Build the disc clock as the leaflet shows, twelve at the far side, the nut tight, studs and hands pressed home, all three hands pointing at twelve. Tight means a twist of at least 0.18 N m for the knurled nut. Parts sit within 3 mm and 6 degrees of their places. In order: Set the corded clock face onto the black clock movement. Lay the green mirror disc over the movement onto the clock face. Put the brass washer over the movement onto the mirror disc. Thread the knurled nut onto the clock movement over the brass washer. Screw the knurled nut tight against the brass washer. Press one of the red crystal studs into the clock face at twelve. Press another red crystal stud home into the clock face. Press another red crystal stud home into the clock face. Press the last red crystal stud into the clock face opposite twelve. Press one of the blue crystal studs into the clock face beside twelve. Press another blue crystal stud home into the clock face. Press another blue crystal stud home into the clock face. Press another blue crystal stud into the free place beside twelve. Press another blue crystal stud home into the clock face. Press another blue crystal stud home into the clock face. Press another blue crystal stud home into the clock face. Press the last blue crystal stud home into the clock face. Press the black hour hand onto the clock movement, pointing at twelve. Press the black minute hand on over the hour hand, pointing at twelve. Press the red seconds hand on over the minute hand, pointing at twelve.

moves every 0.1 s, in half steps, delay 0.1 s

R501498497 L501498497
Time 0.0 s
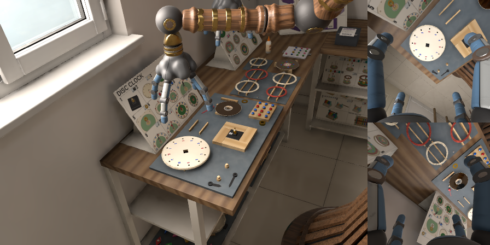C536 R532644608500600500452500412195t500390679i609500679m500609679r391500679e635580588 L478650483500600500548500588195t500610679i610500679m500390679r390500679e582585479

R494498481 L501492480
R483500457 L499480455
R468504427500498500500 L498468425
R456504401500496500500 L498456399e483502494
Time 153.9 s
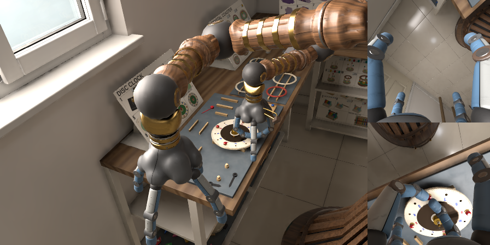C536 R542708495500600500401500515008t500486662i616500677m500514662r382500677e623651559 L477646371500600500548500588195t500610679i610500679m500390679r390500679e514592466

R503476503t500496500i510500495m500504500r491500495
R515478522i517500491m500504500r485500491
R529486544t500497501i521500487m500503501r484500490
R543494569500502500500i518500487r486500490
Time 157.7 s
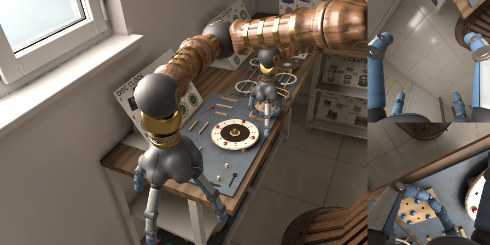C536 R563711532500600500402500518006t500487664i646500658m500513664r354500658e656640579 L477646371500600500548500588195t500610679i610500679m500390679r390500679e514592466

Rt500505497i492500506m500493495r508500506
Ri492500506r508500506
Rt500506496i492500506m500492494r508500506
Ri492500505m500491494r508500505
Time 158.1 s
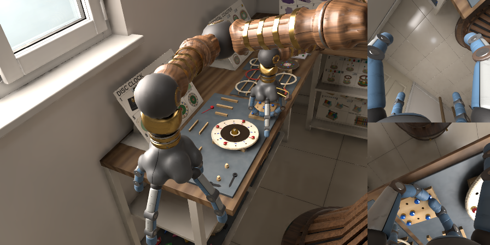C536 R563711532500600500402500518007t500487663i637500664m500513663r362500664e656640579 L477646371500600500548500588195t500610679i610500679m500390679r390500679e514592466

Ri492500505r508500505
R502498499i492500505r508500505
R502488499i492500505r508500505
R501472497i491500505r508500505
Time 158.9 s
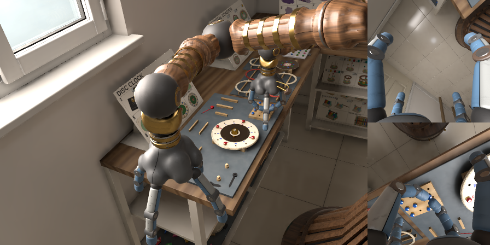C536 R562702532500600500403500524007t500487663i619500676m500513663r382500676e655640579 L477646371500600500548500588195t500610679i610500679m500390679r390500679e514592466

R401464479500532500500
R388486478500530500500e386510468
R384498480501528502500e386498473
R386502479501526502500e385474492
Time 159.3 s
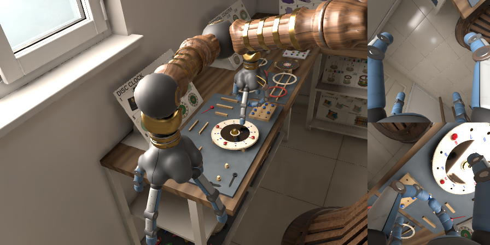C536 R543693529501600499411501546007t500487663i615500677m500513663r384500676e634645572 L477646371500600500548500588195t500610679i610500679m500390679r390500679e514592466

R399518480501524504500e402468497
R414534485501522504500e426482482
R447544491501514504500e461500477
R479542496
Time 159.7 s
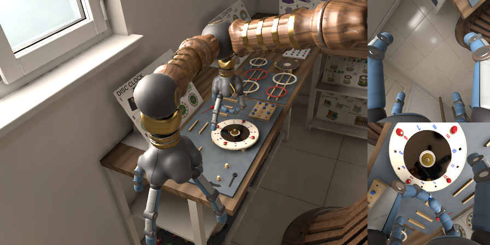C536 R520697525501600500421501561007t500487663i615500677m500513663r384500677e613640569 L477646371500600500548500588195t500610679i610500679m500390679r390500679e514592466

R497526499
R503508501
hold
hold
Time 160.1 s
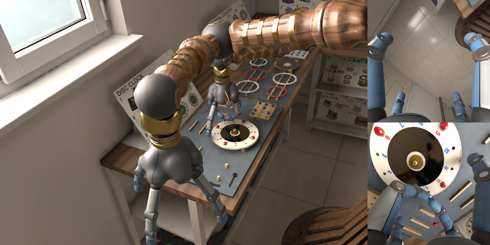C536 R518703524500600500422500563007t500487663i615500677m500513663r384500677e612641567 L477646371500600500548500588195t500610679i610500679m500390679r390500679e514592466

R502508499
R502516499
R502514499
R503508501
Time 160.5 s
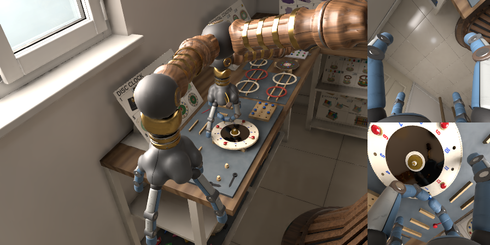C536 R517705524500600500422500563007t500487663i615500677m500513663r384500677e613642567 L477646371500600500548500588195t500610679i610500679m500390679r390500679e514592466

R502504499
hold
hold
hold
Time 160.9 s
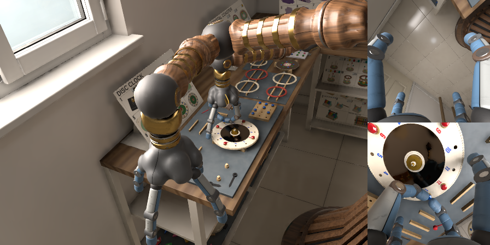C536 R517707524500600500422500563007t500487663i615500677m500513663r384500677e613642566 L477646371500600500548500588195t500610679i610500679m500390679r390500679e514592466

R504504499
R504510499
R503512501
R503514501
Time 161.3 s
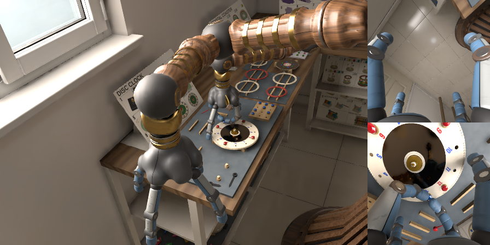C536 R517708524500600500422500563007t500487663i615500677m500513663r384500677e613643566 L477646371500600500548500588195t500610679i610500679m500390679r390500679e514592466

hold
R502512499
hold
hold
R502504499t500504498m501493496
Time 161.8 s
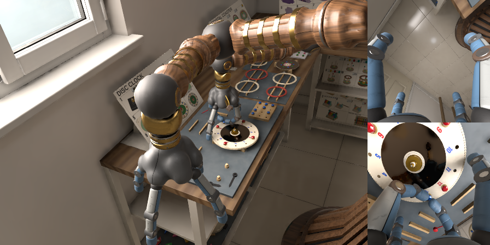C536 R517708524500600500422499563007t500487662i615500677m500513663r384500677e613643566 L477646371500600500548500588195t500610679i610500679m500390679r390500679e514592466

R502500499t500502499m500497499
R502496499t500499500m500501500
R502494499t500498500
R502484499t500497500m500503500
R507474501500498500500t500496500i512500494m500505500r489500494e496488512
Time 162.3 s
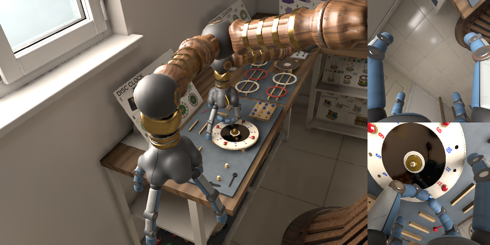C536 R517708524500600500422500563008t500486663i615500677m500513663r384500677e613643566 L477646371500600500548500588195t500610679i610500679m500390679r390500679e514592466

R532478509500490500500i520500489r480500489e520492522
R561488517500480500500t500498500i520500488r480500488e548492533
R592494525500470500500i518500488r486500490e568472561
R614496532499462498500i512500491r489500491e587464571
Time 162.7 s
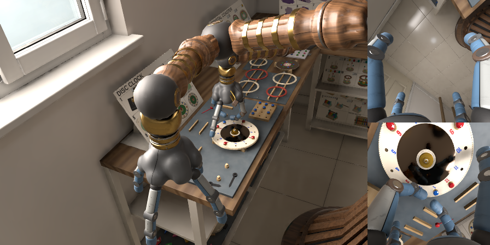C536 R524704526499600501417499556016t500482663i632500668m500518663r367500667e618641570 L477646371500600500548500588195t500610679i610500679m500390679r390500679e514592466

R625500536499460498500i508500494r492500494e604468560
R626500535499458498500i503500497r494500495e609466551
R624500534499460496500i504500496r497500498e606458548
R616502531499464496500
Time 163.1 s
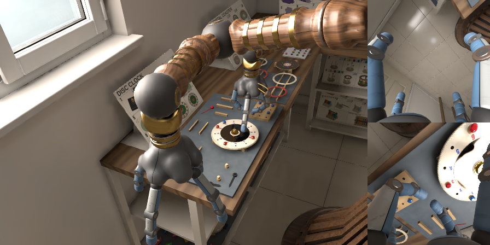C536 R549703533498600501404498529017t500482663i643500660m500518663r356500659e641634584 L477646371500600500548500588195t500610679i610500679m500390679r390500679e514592466

R582514521500474496500i504500496
R543524511501486497500i503500497
R514520503
R503508501499500498500
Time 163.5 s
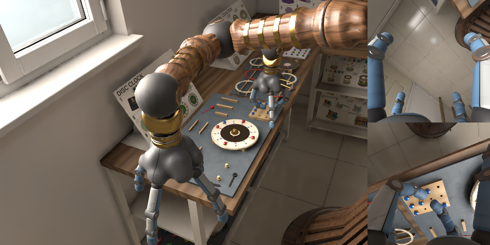C536 R567706538499600500400499510017t500482663i643500661m500518663r354500658e657627590 L478646371500600500548500588195t500610679i610500679m500390679r390500679e514592466

Ri503500497
R501498497
hold
R501508497i503500497
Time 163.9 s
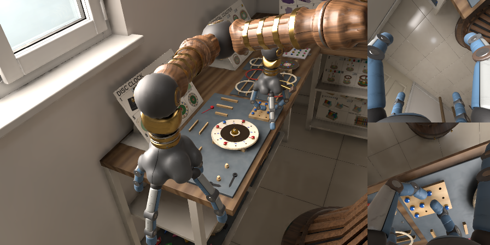C536 R567708539500600500400500510017t500482663i641500662m500518663r354500658e658628590 L477646371500600500548500588195t500610679i610500679m500390679r390500679e514592466

R501518497
R501518497i503500497
R501510497i506500495
hold
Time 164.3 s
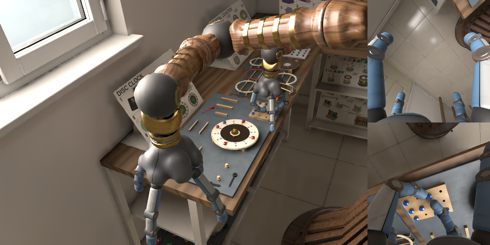C536 R567711539500600500400500510017t500482663i639500663m500518663r354500658e657629589 L477646371500600500548500588195t500610679i610500679m500390679r390500679e514592466

R502500499i505500496
Rt500502500i503500497m500498500
Rt500505500m500495500
hold
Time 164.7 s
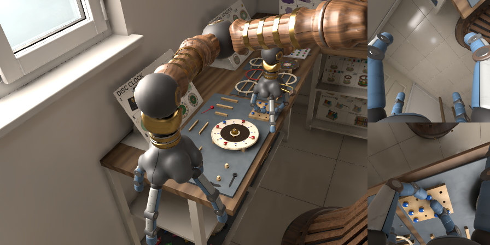C536 R567711539500600500400500510015t500483663i645500659m500518663r354500658e658629589 L477646371500600500548500588195t500610679i610500679m500390679r390500679e514592466

Rt500505500m500495500
Rt500505500m500495500
Rt500500499m500499500
Rt500502498i499500501m500496497r501500501
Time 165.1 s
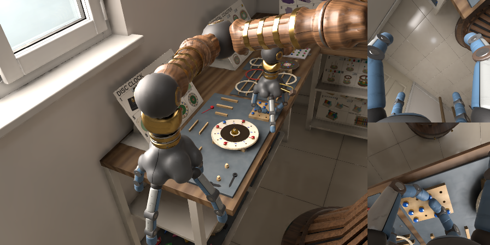C536 R567711539500600500400500510007t500487664i646500657m500514664r354500658e658629589 L477646371500600500548500588195t500610679i610500679m500390679r390500679e514592466

Rt500503497i493500506m500494495r506500505
Rt500504497r508500506
Rt500505497i492500506m500493495r508500506
Rt500506496i492500506m500492494r508500506
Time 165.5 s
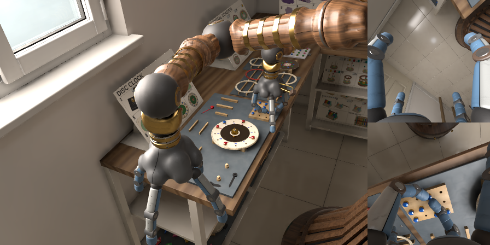C536 R567711539500600500400500510007t500487663i641500662m500513663r359500662e658629589 L477646371500600500548500588195t500610679i610500679m500390679r390500679e514592466

Ri492500506m500491494r508500505
Ri492500505r508500505
R501498497i492500505r508500505
R501488497i492500505r508500505
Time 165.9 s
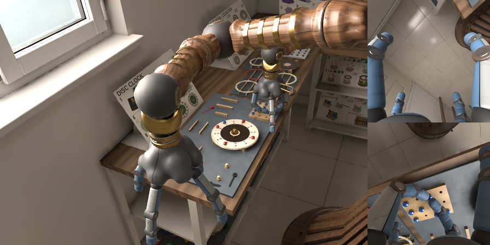C536 R567711539500600500400500510007t500487663i632500669m500513663r369500669e658629589 L477646371500600500548500588195t500610679i610500679m500390679r390500679e514592466

R499476498500498500500i492500505r508500505
R487466494500482500500i491500505r509500504
R470464489500462500500i494500503r508500504
R442474480500442500500
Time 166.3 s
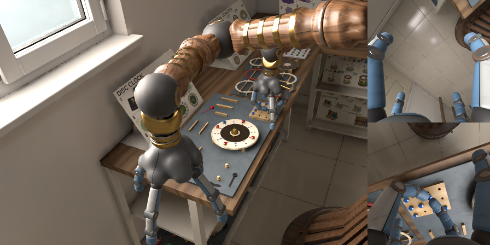C536 R566707538500600500400500504007t500487663i622500675m501513663r379500674e656627591 L477646371500600500548500588195t500610679i610500679m500390679r390500679e514592466

R416490473500428500500i497500501
R401496469500422500500
R399498468500420500500e364454501
R404498470501422502500e376454492
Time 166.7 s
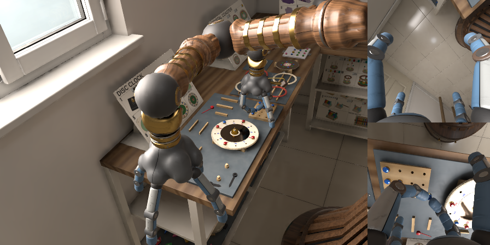C536 R549704533501600500411500455007t500487663i617500677m501513663r384500677e632619594 L477646371500600500548500588195t500610679i610500679m500390679r390500679e514592466

R413496472501430502500e394460484
R435496479499448503500e422472484
R458498487499466503500
R481498495499482503500
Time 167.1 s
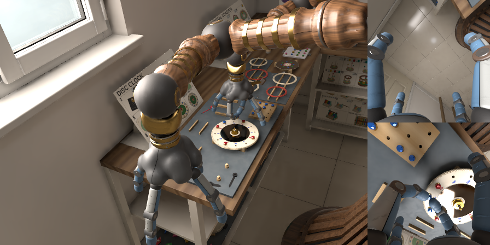C536 R529703526501600500448501415007t500487663i616500677m501513663r384500677e607609591 L477646371500600500548500588195t500610679i610500679m500390679r390500679e514592466

hold
R502500499
hold
Ri499500500m498491494r501500500
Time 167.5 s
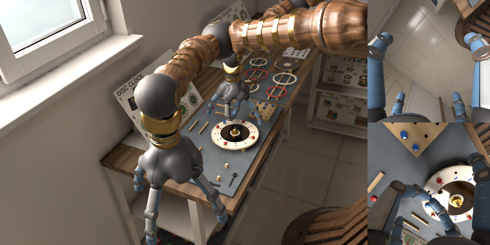C536 R528703526500600500452500412007t500487663i616500677m501513663r384500677e606609590 L477646371500600500548500588195t500610679i610500679m500390679r390500679e514592466

hold
R504502499
R504508499
R502512499
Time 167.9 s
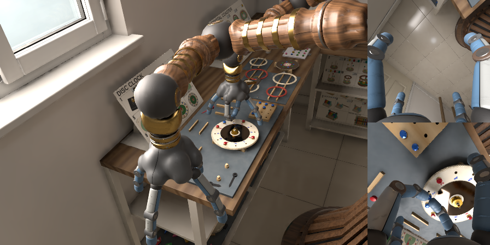C536 R528704526500600500452500412007t500487663i615500677m500513664r385500677e606609590 L477646371500600500548500588195t500610679i610500679m500390679r390500679e514592466

R502510499
R502506499
hold
R502500499
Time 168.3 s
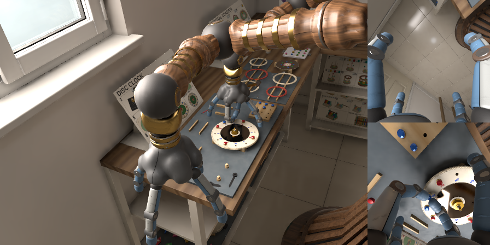C536 R528706526500600500452500412007t500487663i615500677m500513664r385500677e607610590 L477646371500600500548500588195t500610679i610500679m500390679r390500679e514592466

hold
hold
R502504499
R502510499
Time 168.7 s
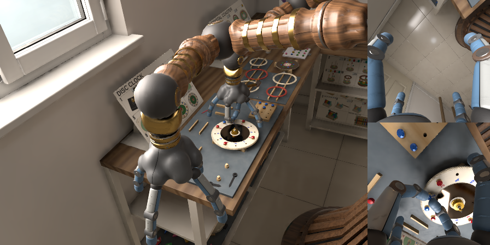C536 R528706526500600500452500412007t500487663i615500677m500513664r385500677e607610590 L477646371500600500548500588195t500610679i610500679m500390679r390500679e514592466

R502514499
R502512499
hold
R502510499
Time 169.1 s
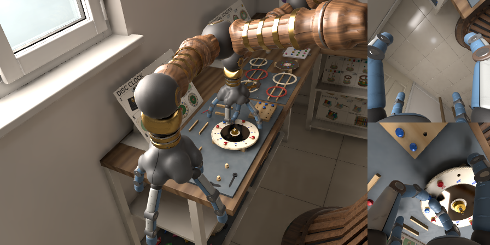C536 R528708526500600500452500412007t500487663i615500677m500513663r385500677e607611589 L477646371500600500548500588195t500610679i610500679m500390679r390500679e514592466

hold
hold
R502504499t500503498m499495497
R502498499t500500501m500499500
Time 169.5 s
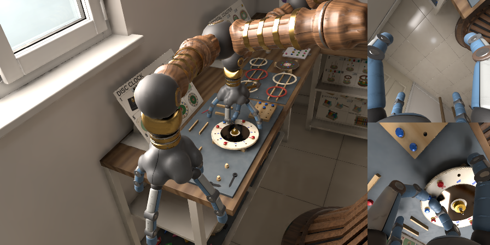C536 R528708526500600500452500412007t500487663i615500677m500513663r385500677e607611589 L477646371500600500548500588195t500610679i610500679m500390679r390500679e514592466

R502496499t500499500m500501500
R502492499t500498500m500502500
R502482499t500497500m500503500
R506476500t500496500i513500494m500505500r487500494
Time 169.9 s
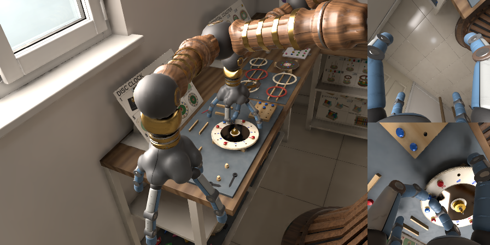C536 R528707526500600500452500412009t500486663i615500677m500514663r385500677e607611589 L477646371500600500548500588195t500610679i610500679m500390679r390500679e514592466

R523480510i521500489r479500489
R545486521500502500500t500498500i520500488r483500490
R571492536500506500500i515500489r484500489e562488531
R590498546500506500500i511500491r488500491
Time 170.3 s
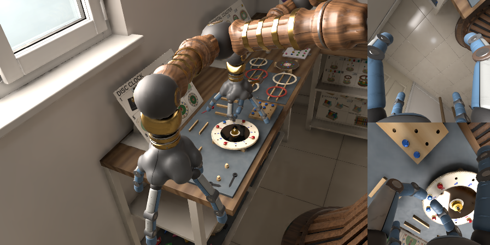C536 R534703529500600500451500413017t500482663i635500666m500519663r366500667e616608595 L477646371500600500548500588195t500610679i610500679m500390679r390500679e514592466

R598500551500506500500i508500493r490500492
R600500550500508500500i505500496
R600498550501508497500
R598500551501506497500r497500497
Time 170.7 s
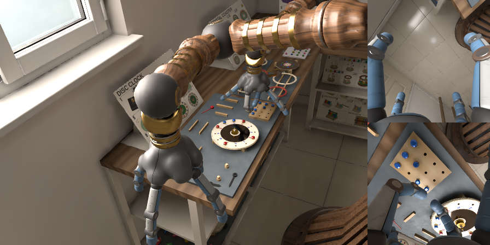C536 R553703540499600500446499416018t500482663i645500658m500519663r356500660e634607601 L477646371500600500548500588195t500610679i610500679m500390679r390500679e514592466

R592502547499506498500r496500496e593470516
R578504540499506498500e577474510
R548514524
R521524509r497500497
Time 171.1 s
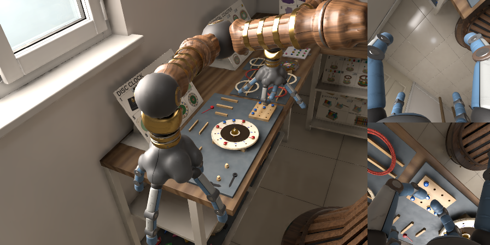C536 R572704550499600500443499418018t500482663i646500658m500519663r357500660e655601605 L477646371500600500548500588195t500610679i610500679m500390679r390500679e514592466

R507518501
R501504497
Rr497500497
hold
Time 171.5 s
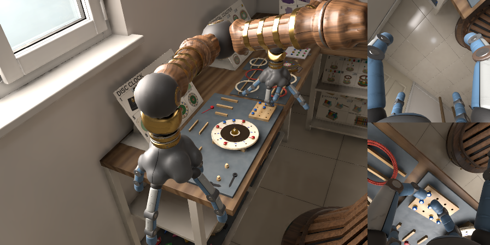C536 R575707552500600500442500418018t500482663i646500658m500519663r358500661e658602604 L477646371500600500548500588195t500610679i610500679m500390679r390500679e514592466

R501500497
R499510498r497500497
R499518498
R499516498r497500497
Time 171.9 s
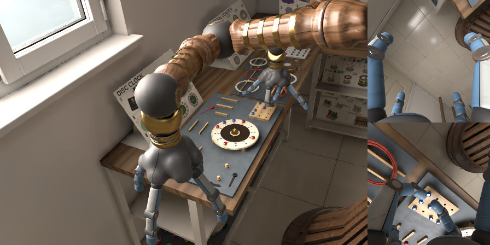C536 R575708552500600500442500418018t500482663i646500658m500519663r359500662e658603604 L477646371500600500548500588195t500610679i610500679m500390679r390500679e514592466

R500510500r497500497
R501504497r497500497
Rr497500497
Rt500503500m500497500r492500493
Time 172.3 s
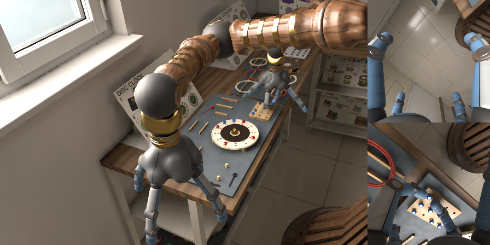C536 R575711552500600500442500418018t500482663i646500658m500519663r362500665e657604604 L477646371500600500548500588195t500610679i610500679m500390679r390500679e514592466

Rt500505500m500495500
Rt500505500m500495500
Rt500505500m500495500
Rt500505500m500495500
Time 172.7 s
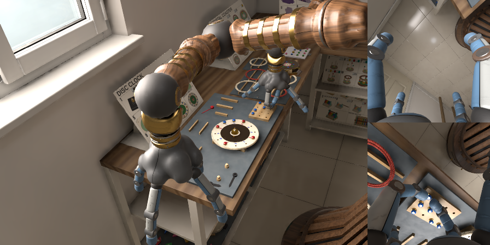C536 R575711552500600500442500418009t500486663i646500658m500515663r358500661e657604604 L477646371500600500548500588195t500610679i610500679m500390679r390500679e514592466

Rt500500499m500499499
Rt500502497i499500501m500496496r498500498
Rt500504496i494500505m500493494r501500501
Rt500506496i493500506m500491494r506500505
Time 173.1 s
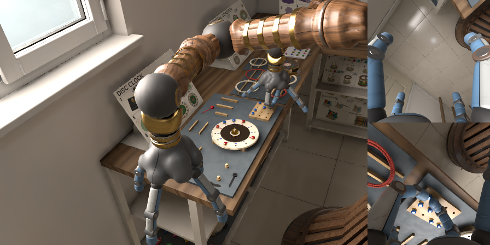C536 R575711552500600500442500418007t500487663i646500658m500514663r357500660e657604604 L477646371500600500548500588195t500610679i610500679m500390679r390500679e514592466

Ri492500506r508500506
Ri492500506r509500507
Ri492500506r508500505
Ri492500505r507500505
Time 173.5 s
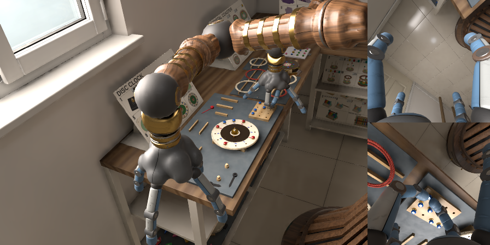C536 R575711552500600500442500418007t500487663i637500665m501514663r365500667e657604604 L477646371500600500548500588195t500610679i610500679m500390679r390500679e514592466

Ri492500505
R502486499i492500505r506500503
R499474496i492500505r502500501
R486464482500502500500i492500504r501500500
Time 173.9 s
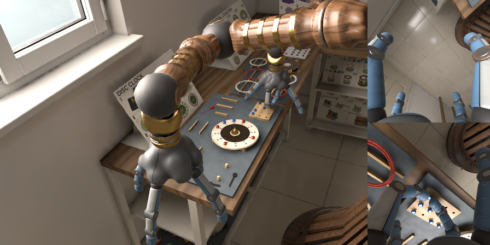C536 R575710552500600500442500418007t500487663i627500672m501513663r373500672e658603604 L477646371500600500548500588195t500610679i610500679m500390679r390500679e514592466

R471464464m498491494r504500502
R449476438502504499500
R431492415i496500502r505500503
R423498404500504500500
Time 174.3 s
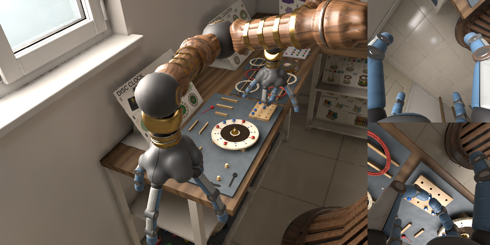C536 R568703544500600500441500419007t500487663i619500676m500513664r377500674e649605603 L478646371500600500548500588195t500610679i610500679m500390679r390500679e514592466

R423498404
R427500411501504502500
R436500420501504502500e406530458
R452498440
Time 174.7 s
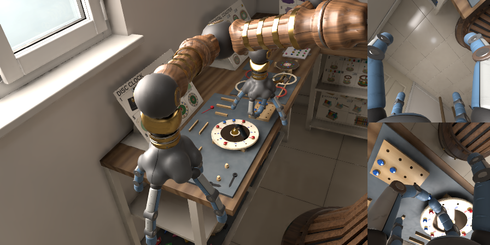C536 R550704522501600500438501421007t500487663i616500677m500514664r380500676e621616592 L477646371500600500548500588195t500610679i610500679m500390679r390500679e514592466

R469498461
R487498484499502503500
R499498496
hold
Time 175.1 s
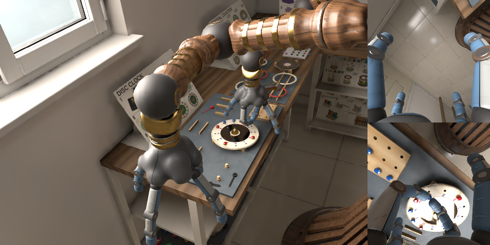C536 R544704515500600501437501422007t500487663i616500677m500514664r380500676e615618589 L477646371500600500548500588195t500610679i610500679m500390679r390500679e514592466

hold
R502506499
R503512497
R504512499
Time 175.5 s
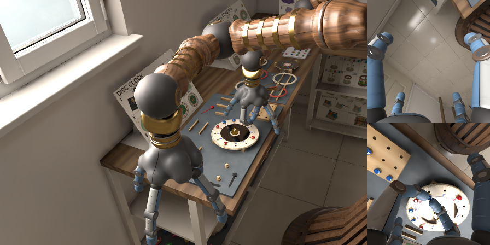C536 R544704515500600500437500422007t500487663i616500677m500514664r380500676e616618589 L477646371500600500548500588195t500610679i610500679m500390679r390500679e514592466

R502508499
R502504499
R502502499
hold
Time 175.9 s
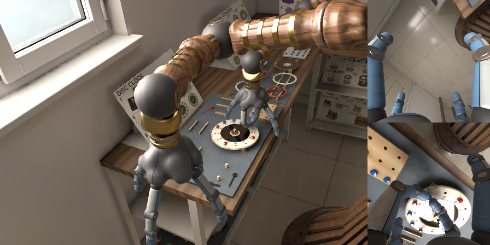C536 R544706515500600500437500422007t500487663i616500677m500514664r380500676e616619589 L477646371500600500548500588195t500610679i610500679m500390679r390500679e514592466

hold
R502504499
R502510499
R502512499
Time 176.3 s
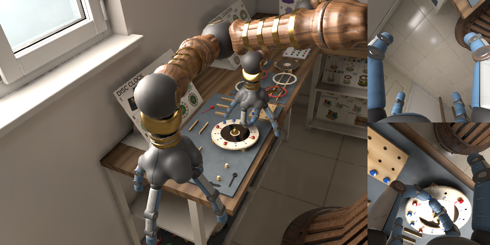C536 R544707515500600500437500422007t500487663i616500677m500514664r380500676e616620589 L477646371500600500548500588195t500610679i610500679m500390679r390500679e514592466

R502512499
R502514499
hold
R502510499
